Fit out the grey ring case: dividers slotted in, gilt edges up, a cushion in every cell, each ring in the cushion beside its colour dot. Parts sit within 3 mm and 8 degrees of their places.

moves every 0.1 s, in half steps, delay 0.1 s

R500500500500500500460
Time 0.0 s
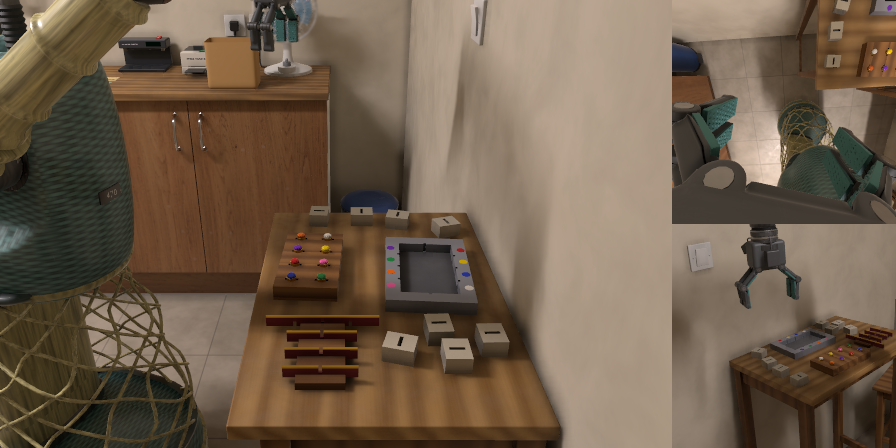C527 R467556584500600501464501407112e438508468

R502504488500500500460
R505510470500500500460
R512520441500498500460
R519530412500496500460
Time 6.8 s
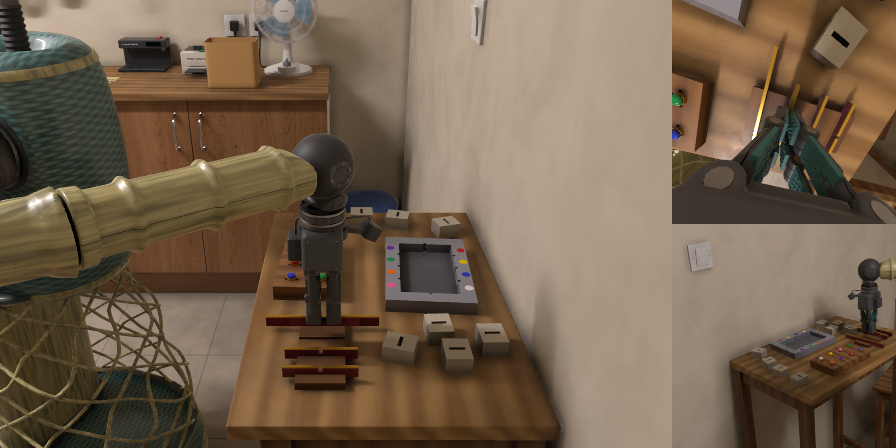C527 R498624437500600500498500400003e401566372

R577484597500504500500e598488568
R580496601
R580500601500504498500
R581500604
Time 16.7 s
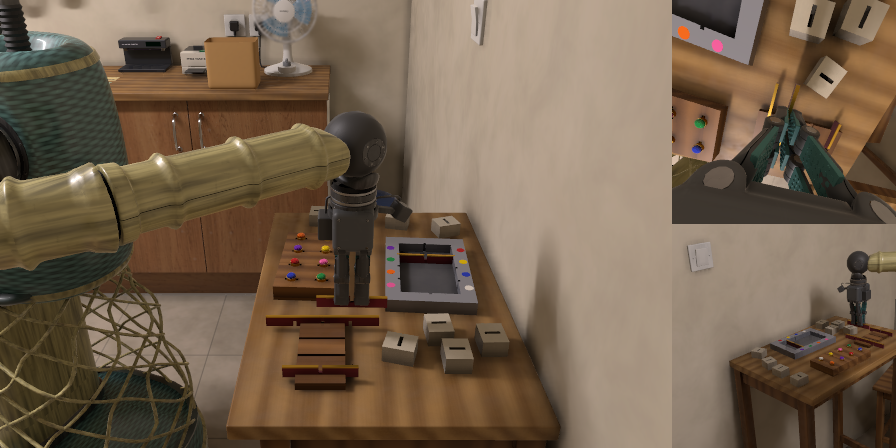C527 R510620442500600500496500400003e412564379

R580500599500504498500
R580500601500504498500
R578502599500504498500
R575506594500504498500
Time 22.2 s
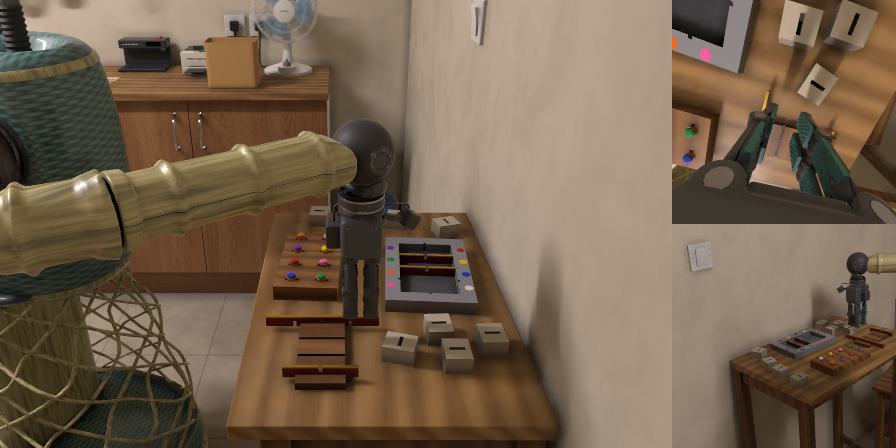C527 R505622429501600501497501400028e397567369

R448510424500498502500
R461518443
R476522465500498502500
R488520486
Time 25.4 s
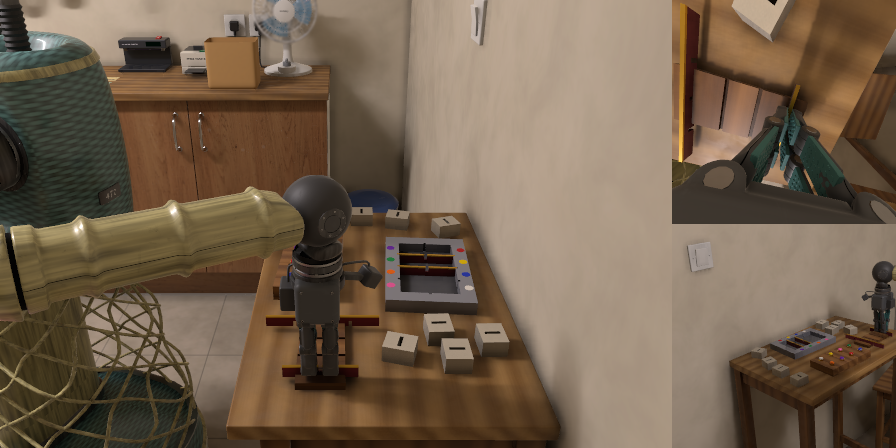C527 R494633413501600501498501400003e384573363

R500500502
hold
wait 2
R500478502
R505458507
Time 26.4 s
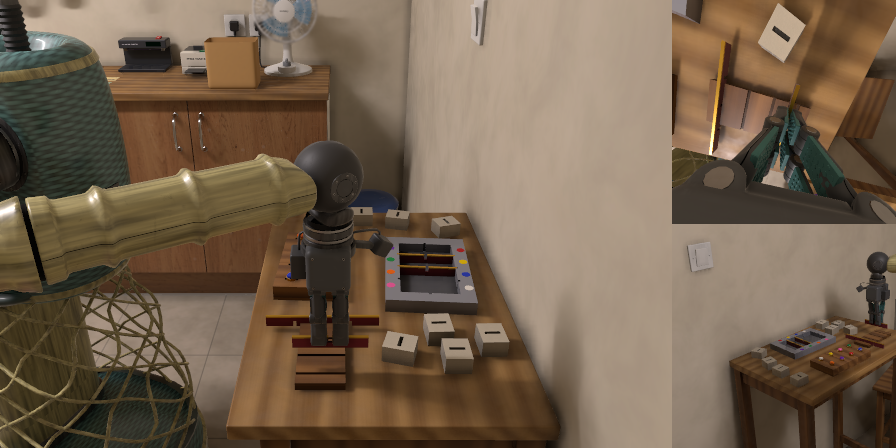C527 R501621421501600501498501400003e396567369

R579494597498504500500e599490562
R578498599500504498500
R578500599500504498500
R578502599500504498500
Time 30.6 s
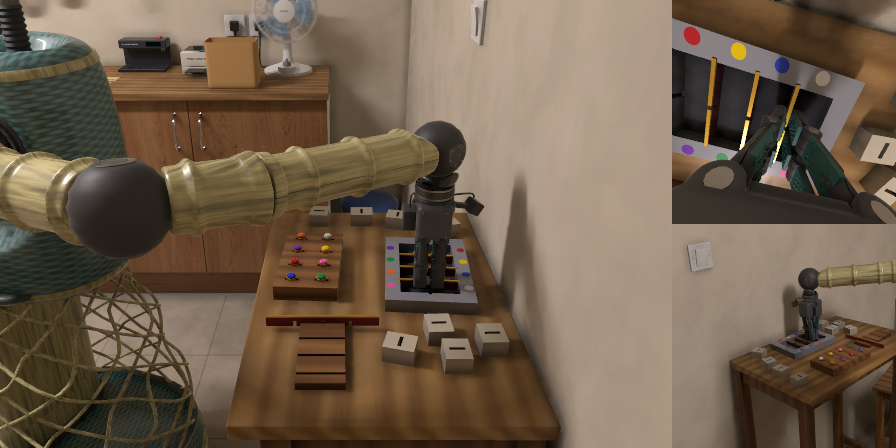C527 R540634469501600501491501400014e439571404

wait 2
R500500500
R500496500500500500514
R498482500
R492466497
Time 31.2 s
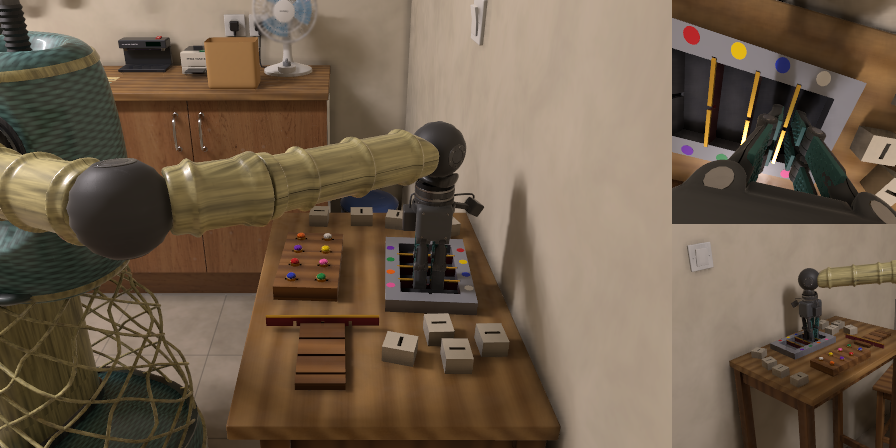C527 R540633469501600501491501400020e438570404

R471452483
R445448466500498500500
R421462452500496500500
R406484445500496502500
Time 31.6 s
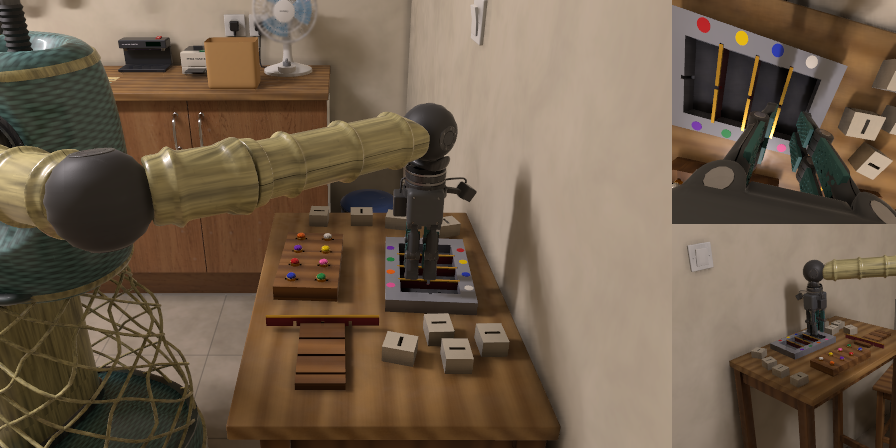C527 R531623464502600501492501400028e429565394

R402496442500496502500e420504423
R402500442500496502500
R404502445500496502500
R412504448502496502500
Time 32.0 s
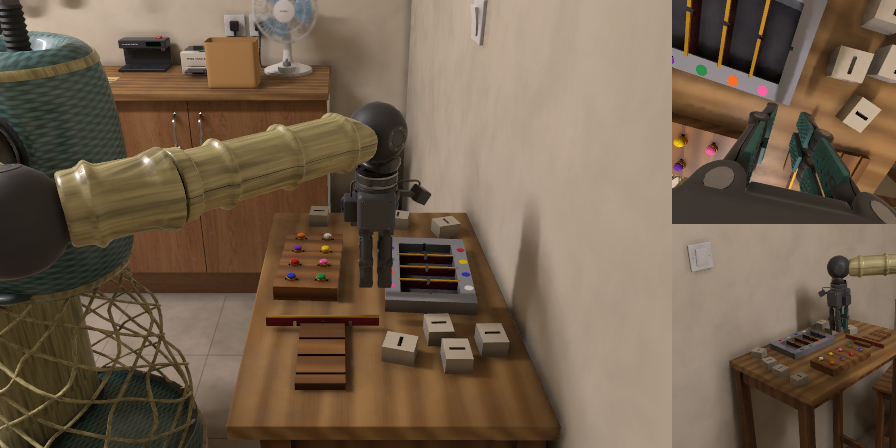C527 R510622452502600500495500400028e411565378

R426512457502496502500
R443518466500496502500
R465522480
R485520491
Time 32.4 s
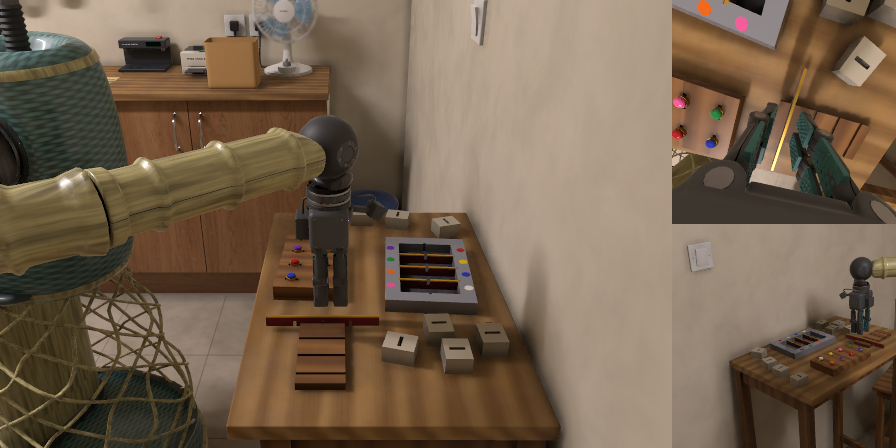C527 R495625443502600501498501400028e399567370

R496514499
R498504500500500502500
hold
hold
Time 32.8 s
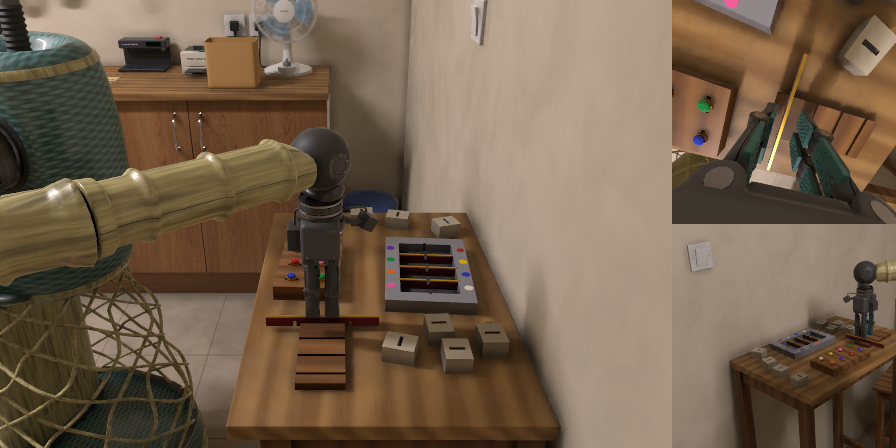C527 R494627442501600501498501400028e398567370

R502500502
hold
hold
R502500502
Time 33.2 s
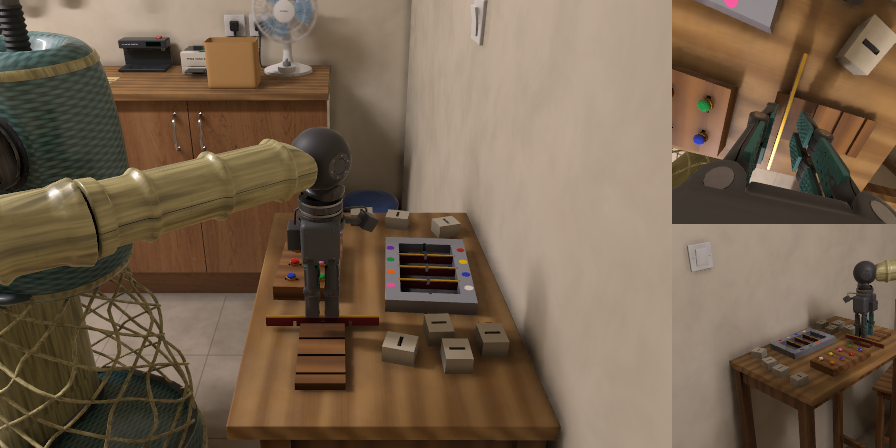C527 R494627443501600501498501400028e398567370

hold
hold
hold
R500498502
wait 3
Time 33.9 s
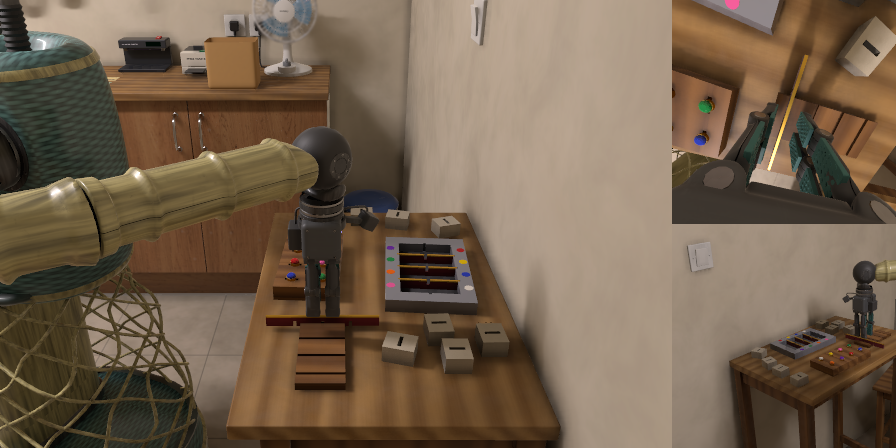C527 R494627443501600501498501400028e399567370

hold
hold
R498500500
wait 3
R498510500
R496520499
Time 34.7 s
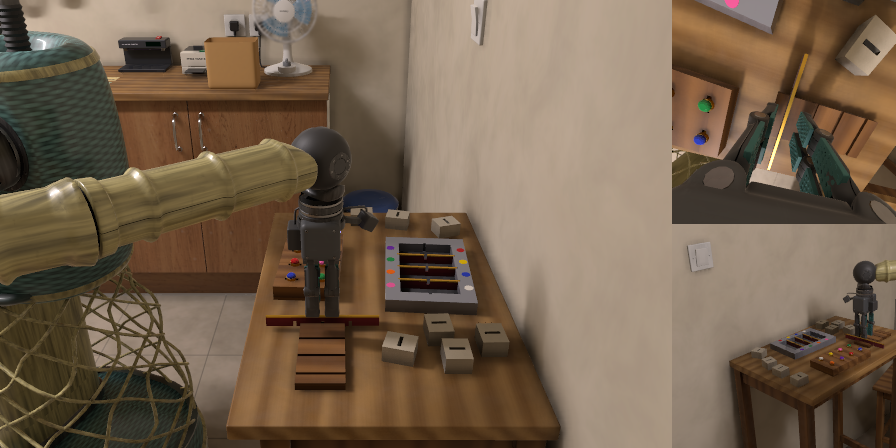C527 R494628443501600501498501400028e398568370

R498524500e499518496
R500520500
R500514500
hold
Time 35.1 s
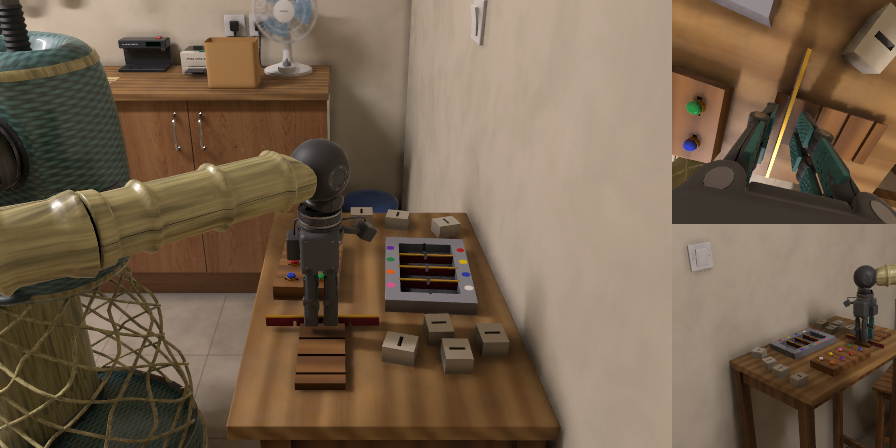C527 R494632443501600501498501400028e398570370

hold
R500500500500500500472
hold
hold
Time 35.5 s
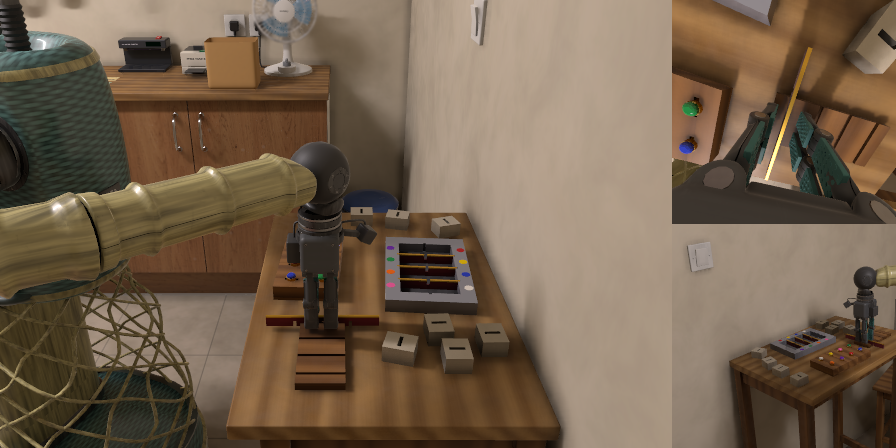C527 R494633442501600501498501400023e398570370

hold
hold
hold
hold
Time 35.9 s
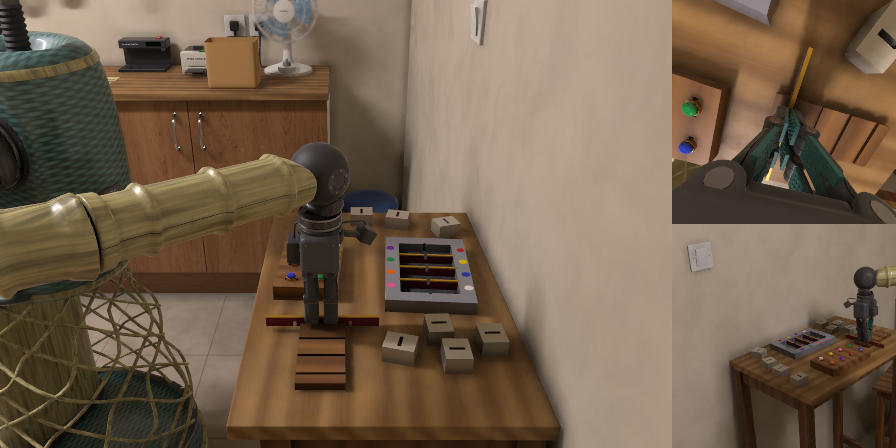C527 R494633442501600501498501400003e398570370

hold
R500480502
R503462505500502500500
R516448513500508500500
R528450525500518500500
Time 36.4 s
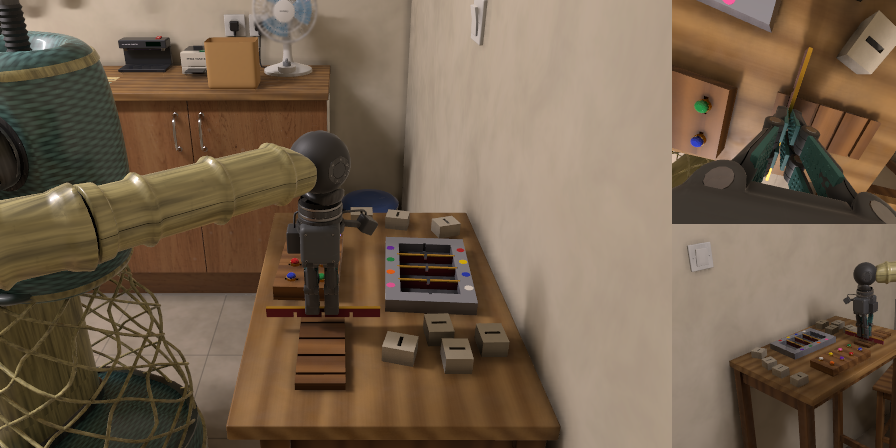C527 R495626443501600501496501400003e399567371

R542462536500532500500
R551476543500546500500
R557490548500556500500e560490543
R557496548498562500500
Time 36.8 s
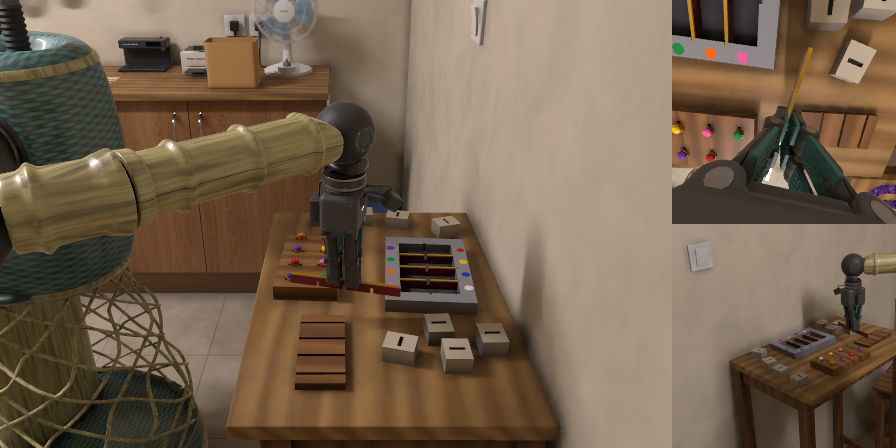C527 R506620452500600501464501407003e411563379

R557500546500564500500
R557500546500566498500
R555500546500566498500
R555498546498564498500
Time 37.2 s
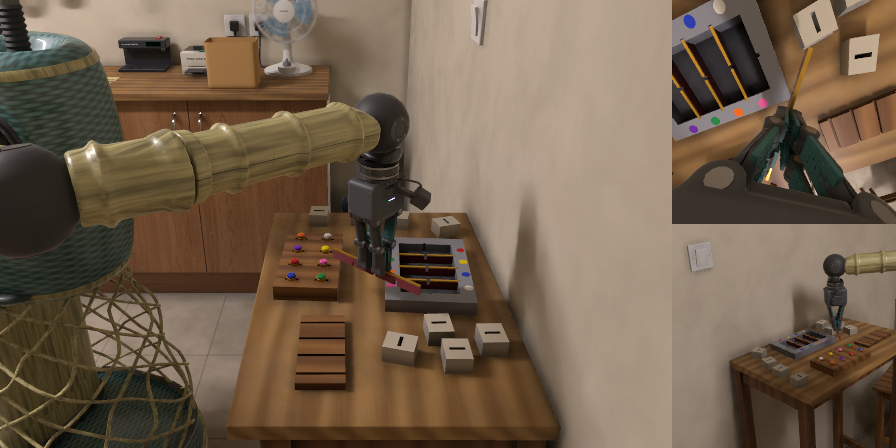C527 R518620462500600501424501435003e423560390

R557498548498566498500
R557500548500566498500
R555502546500562498500
R555506546500558498500e545502555
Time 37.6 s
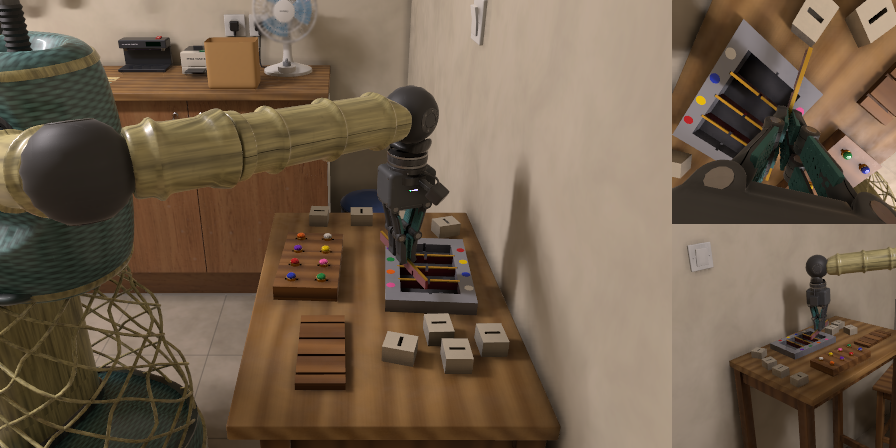C527 R531620472500600501402500479003e434557402

R553514544500548498500
R546522538500536500500
R528526523500522498500
R512526512500510498500
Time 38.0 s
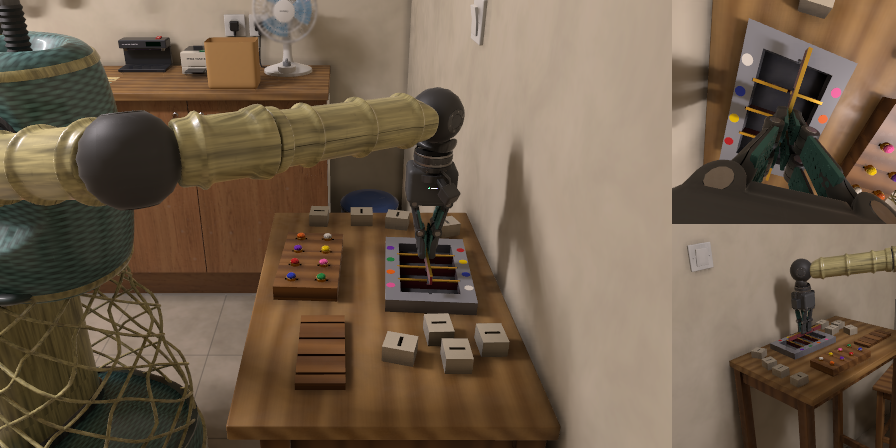C527 R541624480500600501400500507003e442559412

hold
R500504500
hold
hold
hold
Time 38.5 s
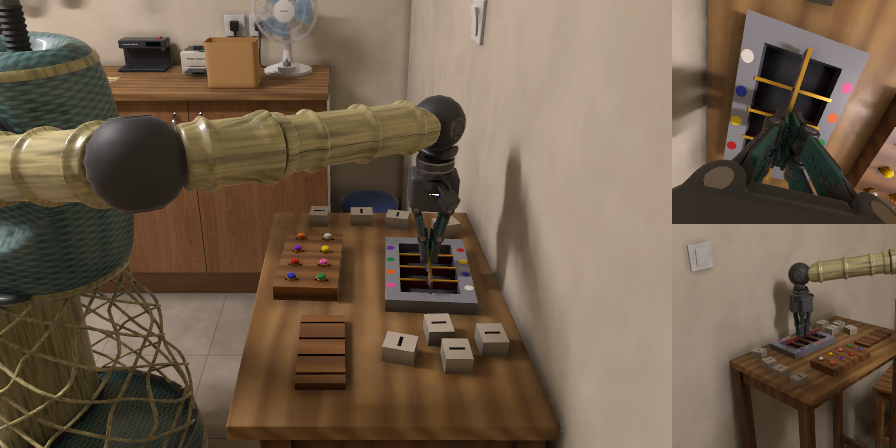C527 R541626480500600501400500509003e442560412

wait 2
R500506500
R500512500
R500514500
R500512502
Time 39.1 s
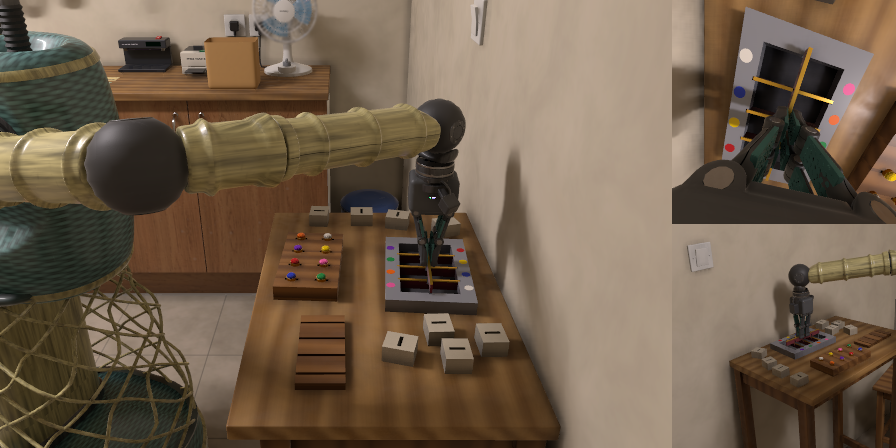C527 R541628480500600501400500509003e442561412

R498510502
R498512500
R498514500
R498516500
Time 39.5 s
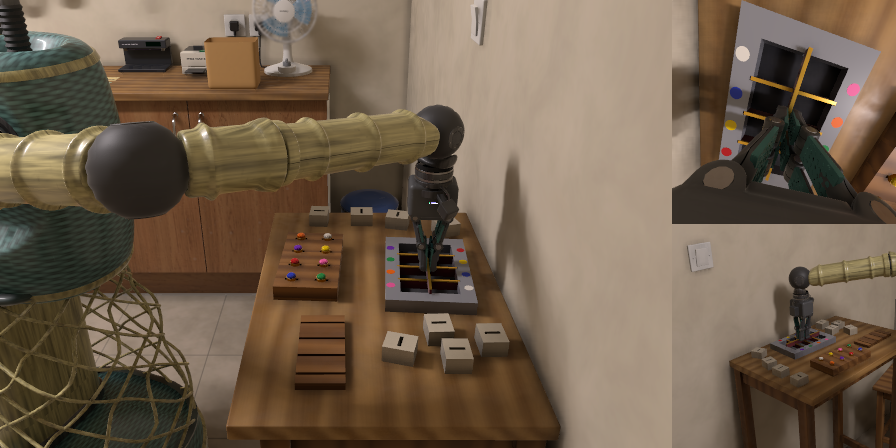C527 R541631480501600501400501509003e443562412

R500516500
R500512500
hold
hold
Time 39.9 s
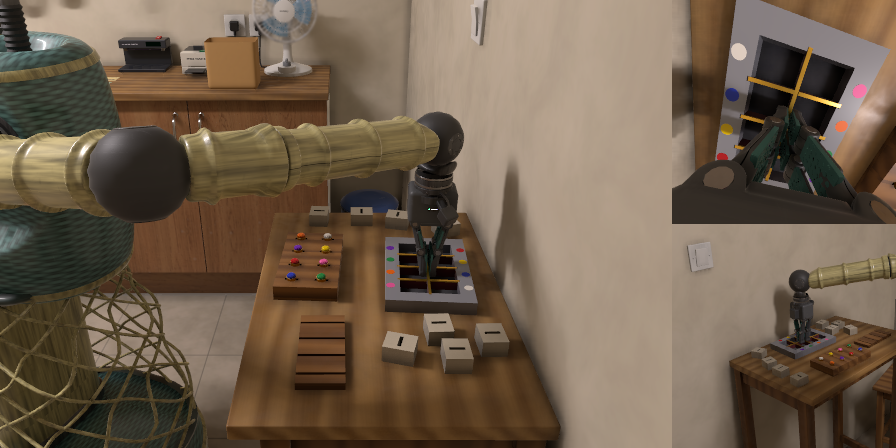C527 R541633480501600501400501509003e443563412

R500504500500500500510
R500504500500500500508
hold
hold
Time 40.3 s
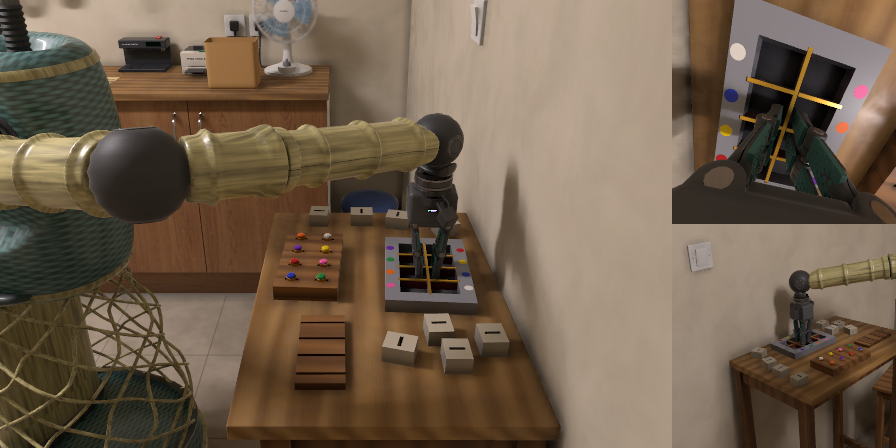C527 R541634480501600501400500509014e443564412

hold
hold
hold
R498480500500500500540
R499462494
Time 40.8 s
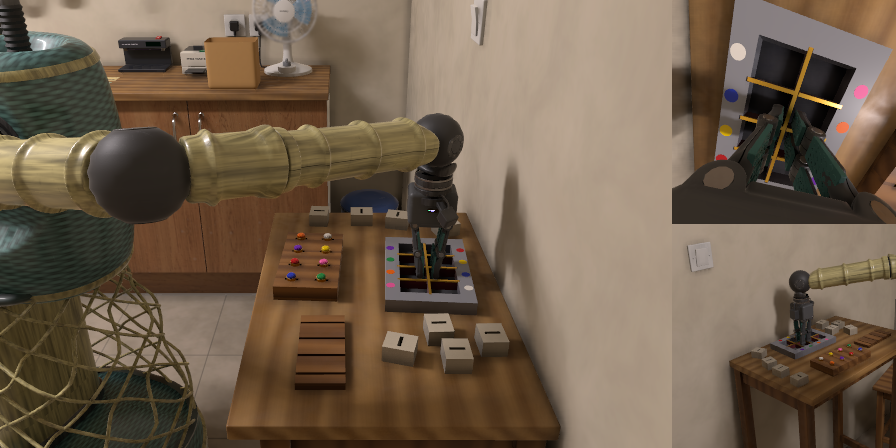C527 R541633480500600501400500509015e443563412

R498450463500498500500
R498452429500496500500
R497466398500494500500
R495486388500494500500
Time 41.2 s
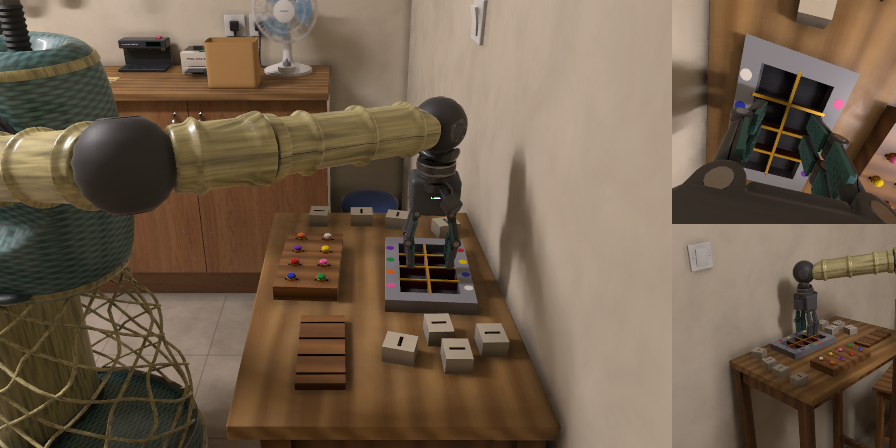C527 R540623469501600501400501506054e437559405

R497498388500492500500
R496504394500492502500
R497510410500494502500
R498514431498494500500e479518472
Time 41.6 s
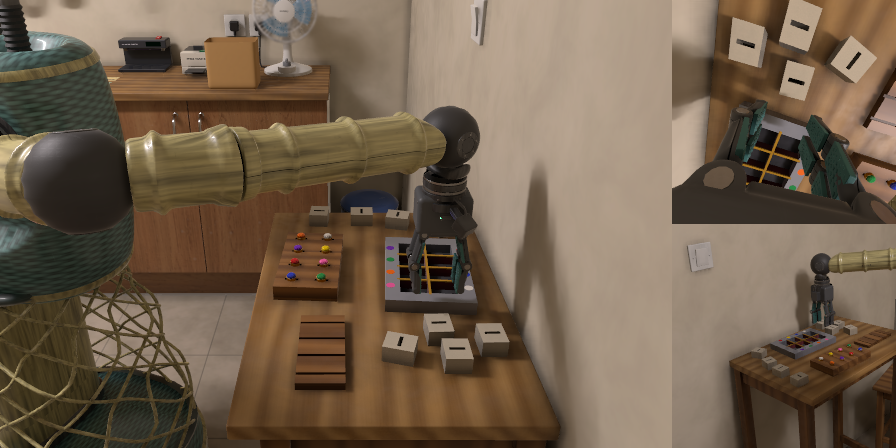C527 R539623445500600501400500501054e429561396

R499518457
R499520482500498500500
R499512496
hold
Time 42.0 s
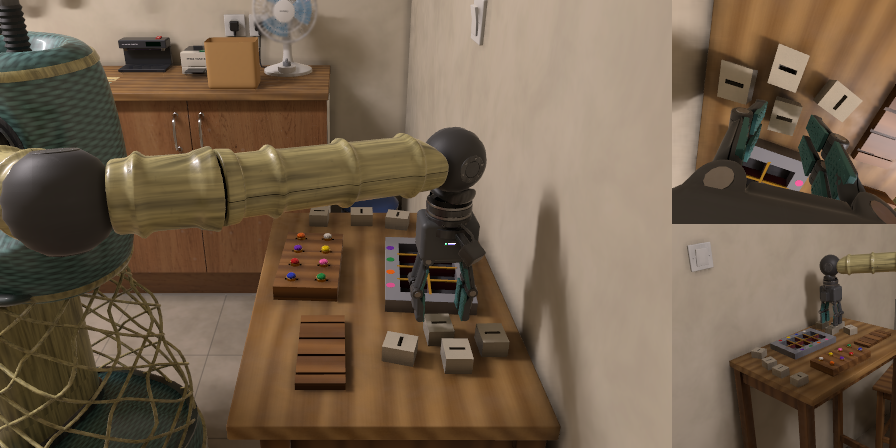C527 R539627437501600501400501498054e427564393

hold
hold
hold
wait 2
R502510500
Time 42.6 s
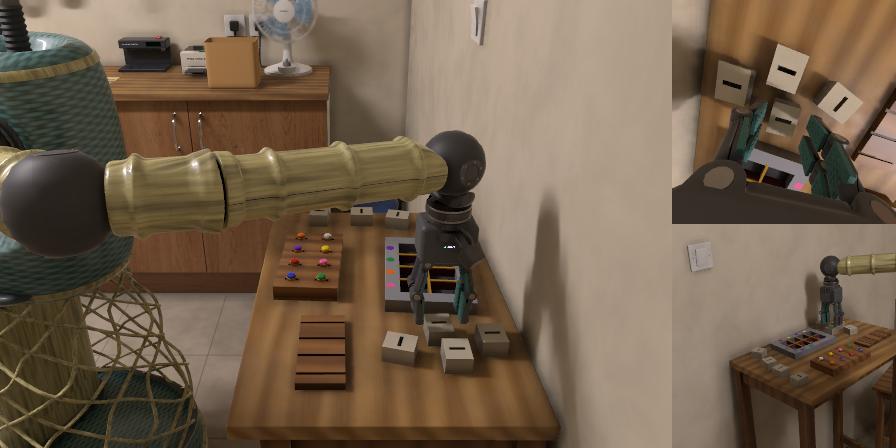C527 R539627437501600501400501498054e427564393

R502518500
R500520500
R500516500
R500512502
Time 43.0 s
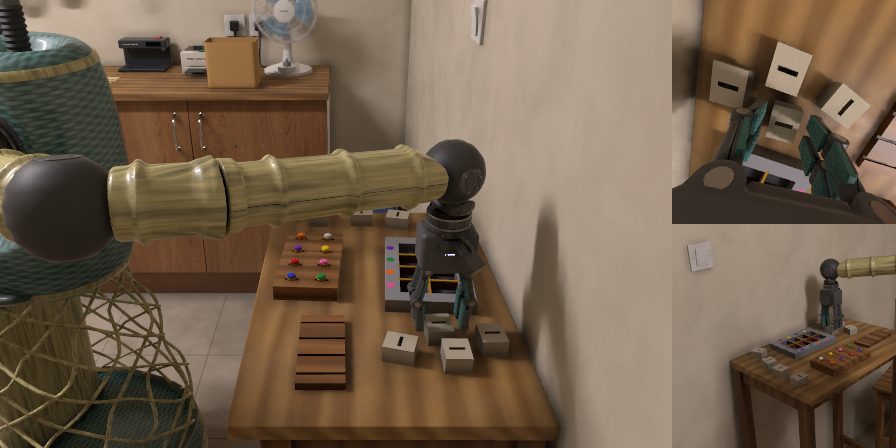C527 R539631437500600501400501498054e428566393

hold
hold
R500498500500500500478
hold
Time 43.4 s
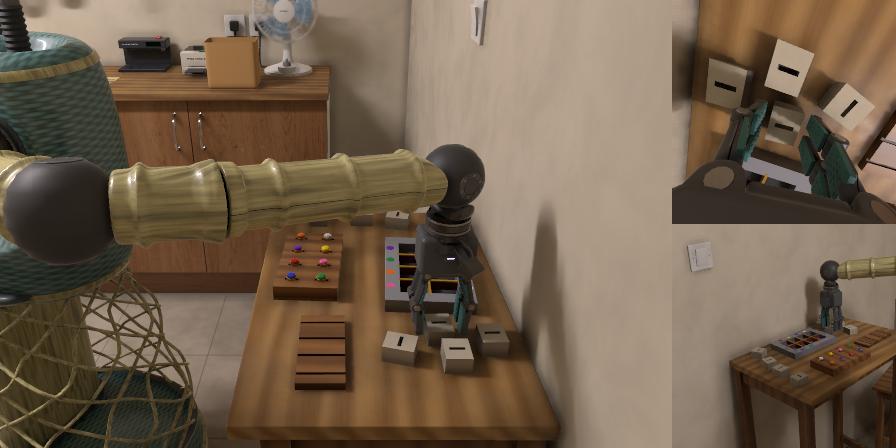C527 R539632437501600501400501498054e428566393

hold
hold
R500500500500500500495
hold
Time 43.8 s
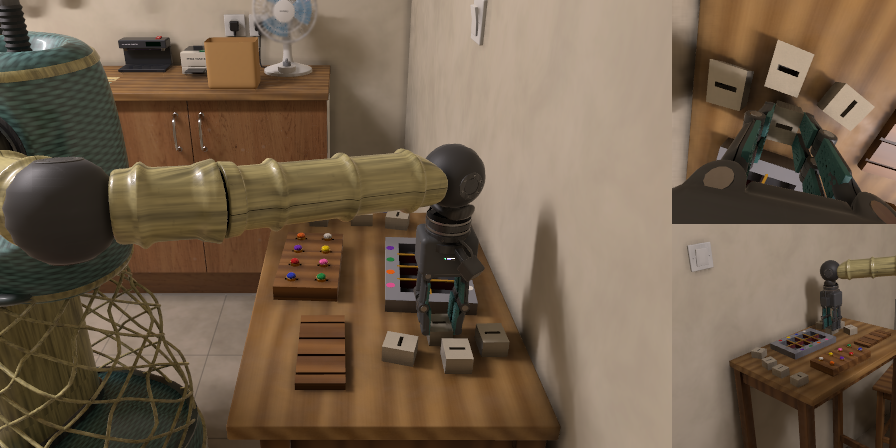C527 R539632437500600501400501498034e428566393

hold
R500478502
R499454504498498500500
R503438519498492500500
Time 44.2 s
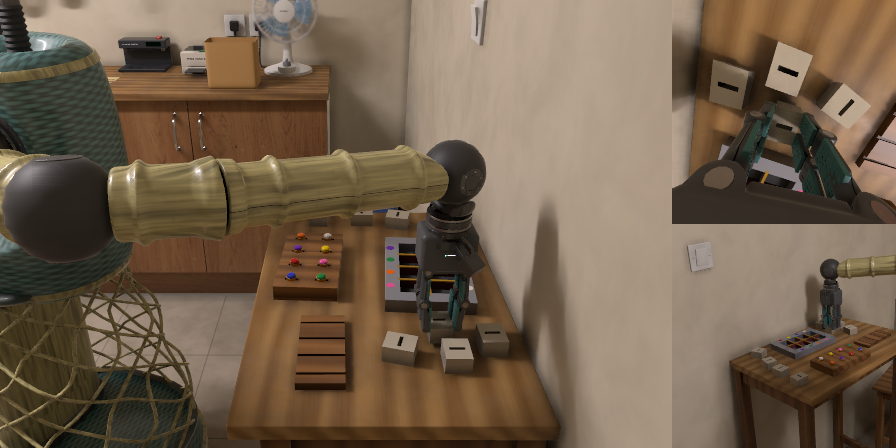C527 R539627437501600501400501498034e428564393

R506440536500486500500
R510456559500470500500
R511476575500454500500
R512488583500442500500
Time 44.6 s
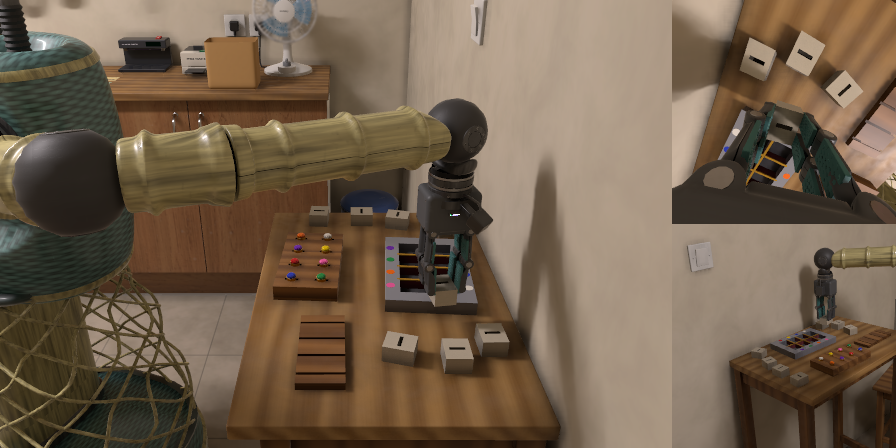C527 R541618449501600501403501476034e432559399

R514496586500436500500
R514500586500434500500
R514500584500432500500
R514500586500432500500
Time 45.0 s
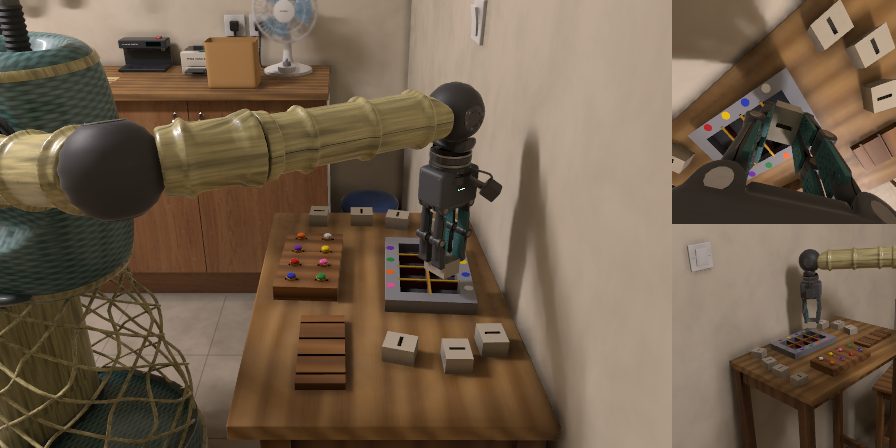C527 R544617467500600501427501432034e439560408

R512500585500432500500
R512500585500432500500
R512502583500434498500
R513510577500446498500
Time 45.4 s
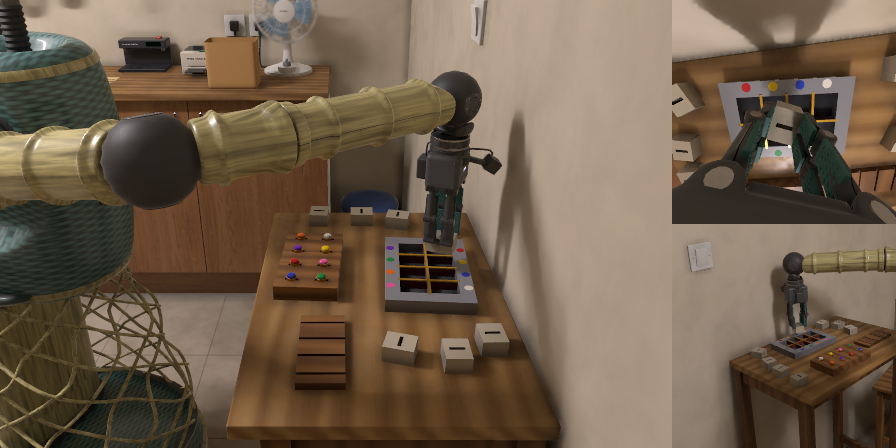C527 R547617486501600501470501405034e447561419

R510516569500458500500
R506522546500474500500e520522528
R502522523500488500500
hold
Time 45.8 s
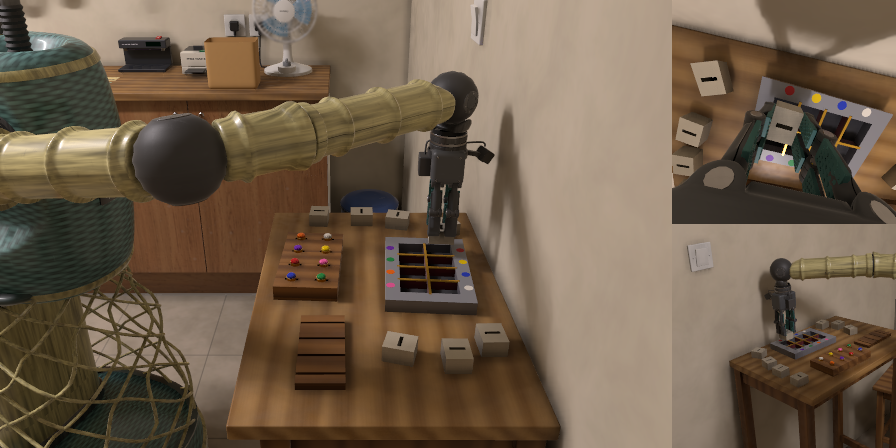C527 R549622496500600500491500400034e451565426

R500502500
hold
hold
hold
R500500500
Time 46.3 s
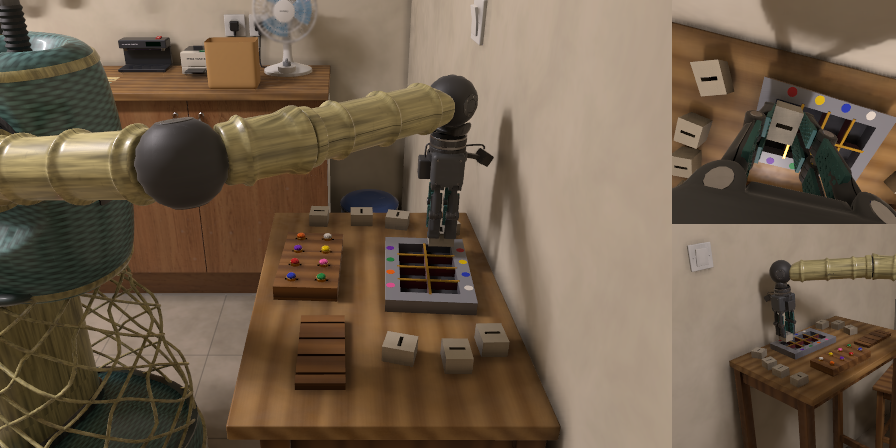C527 R549622496500600500491500400034e452565426

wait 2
R498510500
R496522499500498500500
R496522499
R498516500
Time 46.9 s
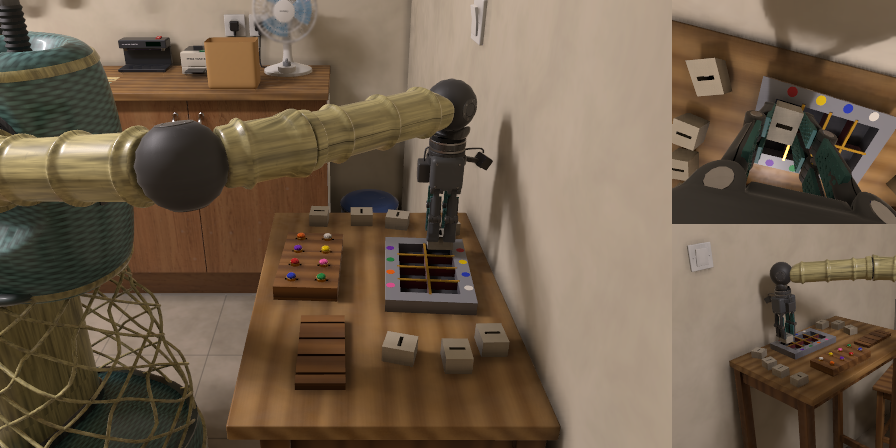C527 R548625496500600500492500400034e451567425

R500512502
R500514502
R500514500
R500514500
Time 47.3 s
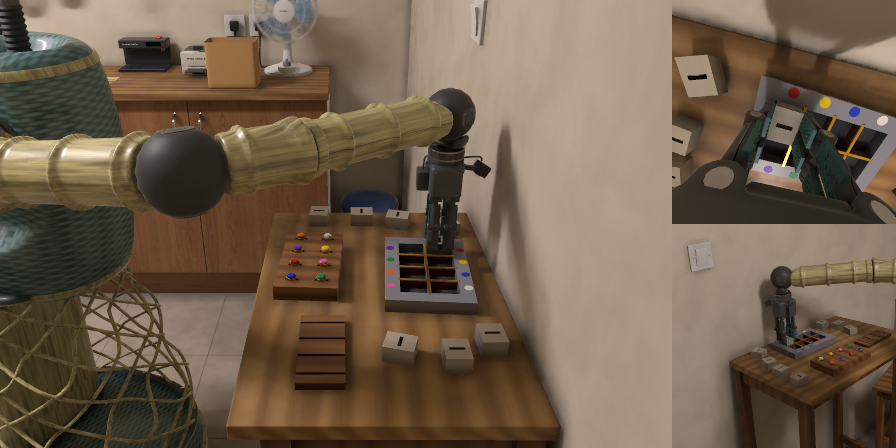C527 R548628496500600500492500400034e452569425

R498510500
R498508502
hold
hold
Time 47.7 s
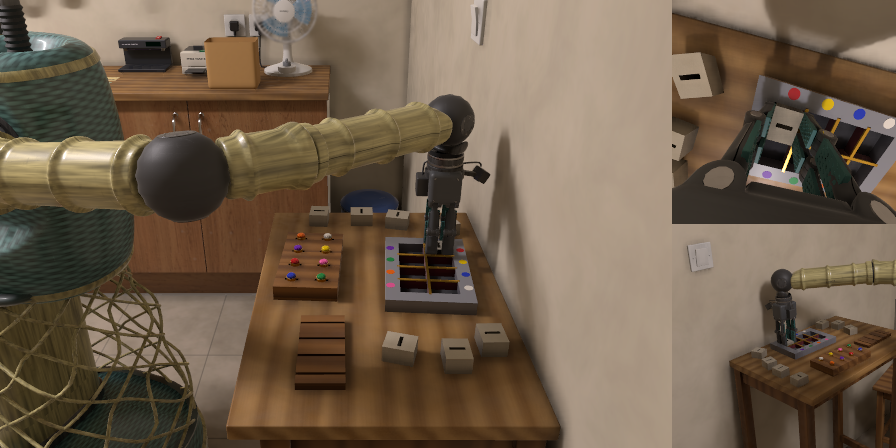C527 R548630496500600500492500400034e452569425

hold
hold
R500502500500500500515
hold
R500500500
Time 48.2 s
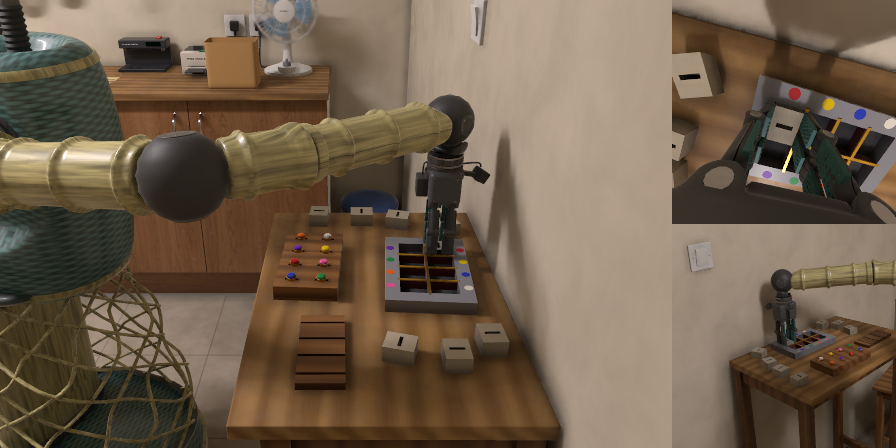C527 R548630496500600500492500400048e452570425

hold
hold
hold
R502482502500500500506
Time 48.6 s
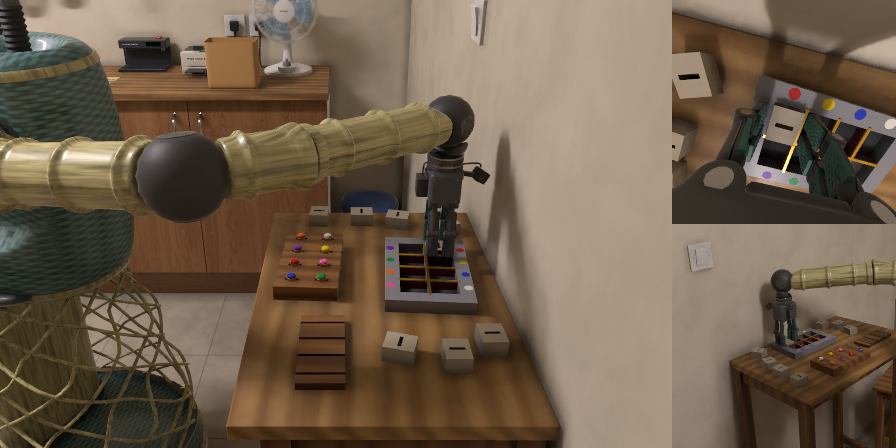C527 R548630496500600500492500400049e452569425

R504466511500498498500
R511460542500488498500
R519468576500476500500
R528484596500470500500
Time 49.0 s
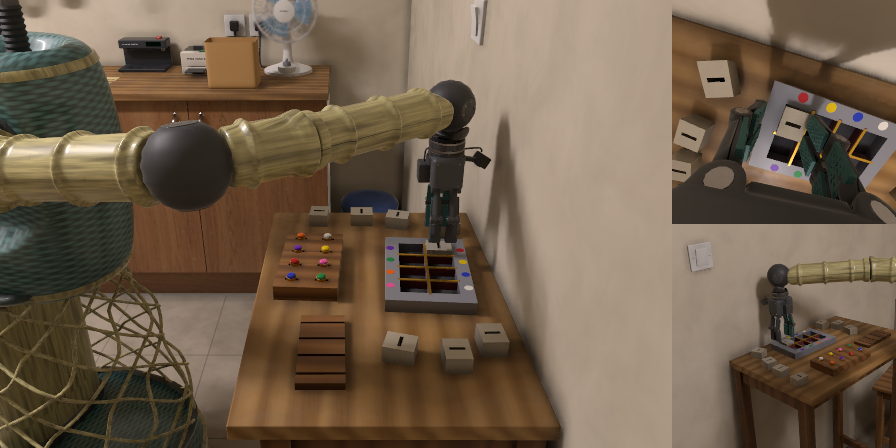C527 R551623504501600501501501400055e455566432

R528498598500466500500
R522508583500466498500
R519514564498470498500
R512520539498480498500
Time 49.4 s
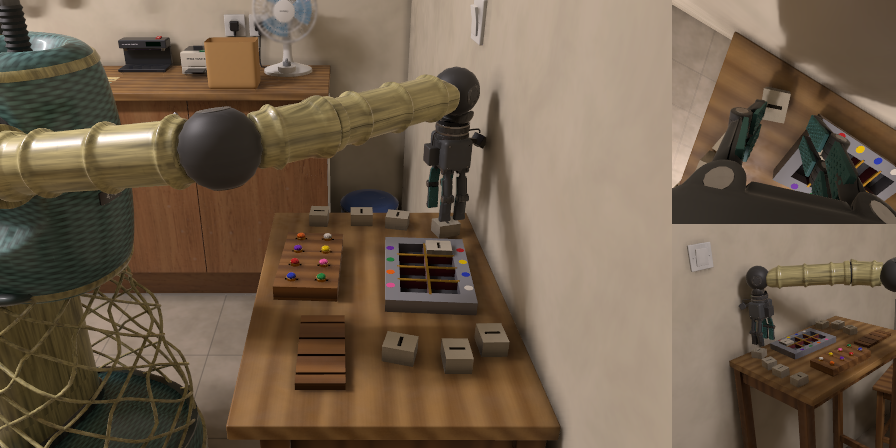C527 R556624522501600501525501403055e461568449

R505520517500490498500
R499512504
R500504500
hold
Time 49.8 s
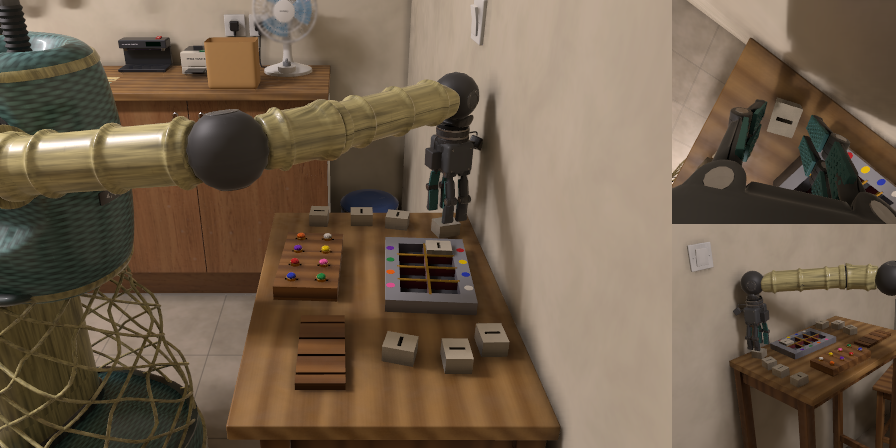C527 R557627525501600501530500405055e462570451

hold
hold
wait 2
R498510500
R498518498500502500500
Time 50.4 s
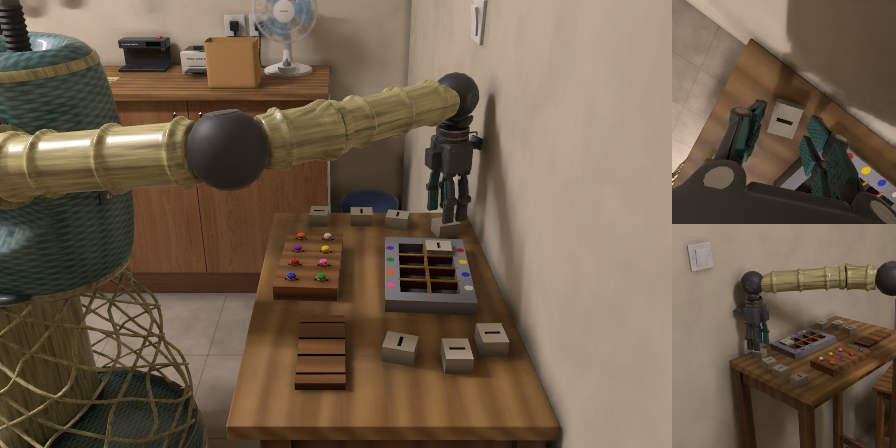C527 R557627525502600501530500405055e462570451

R500520498
R500516500
R500510500
R500504500
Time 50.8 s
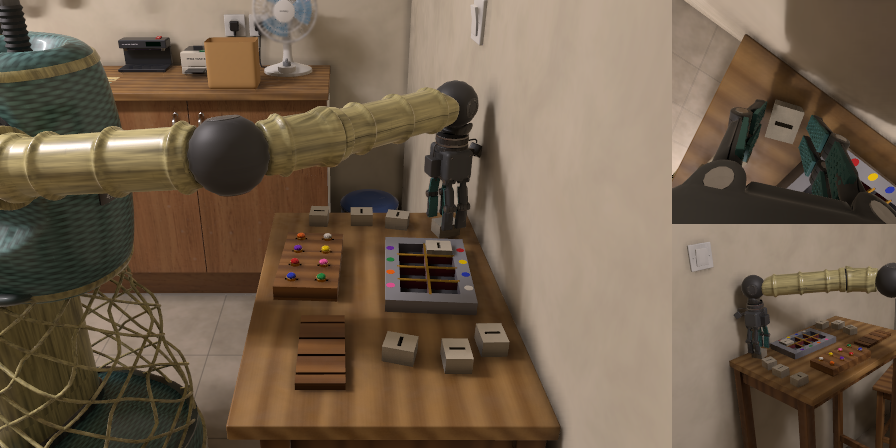C527 R557631525501600501529500404055e462572450

hold
R500500500500500500477
hold
hold
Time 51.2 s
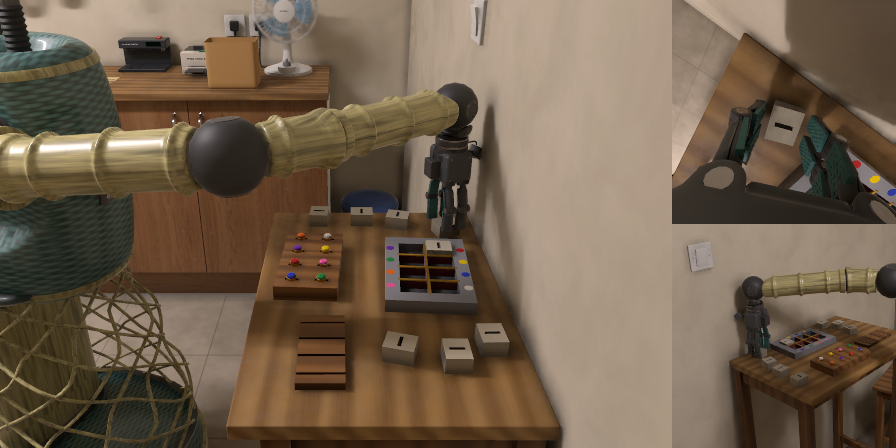C527 R557632524501600501529500404043e462572450

hold
R500500502500500500495
hold
hold
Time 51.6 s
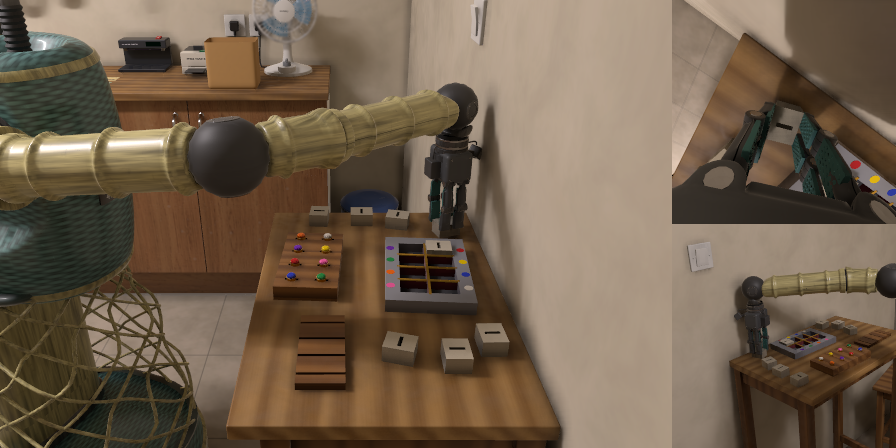C527 R557632525501600501529500404034e462572450

hold
R500476500
R498452498500502500500
R487438483500504500500
